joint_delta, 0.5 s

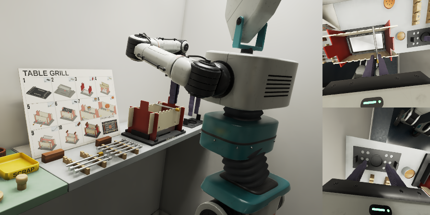R joints 97 45 -103 76 97 -83 12, 548 -317 64, 0 0 -100, -30 95 0, 73. L joints 102 8 -88 85 102 -95 -85, 433 -25 173, 0 0 -100, 28 -96 0, 14. Torso joints 391. Base. Camera -436 818 397, 73 -65 -21, -64 -76 12

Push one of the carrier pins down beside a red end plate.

R510498481500510510499500 L506488510542510501556515 T501 B500500500
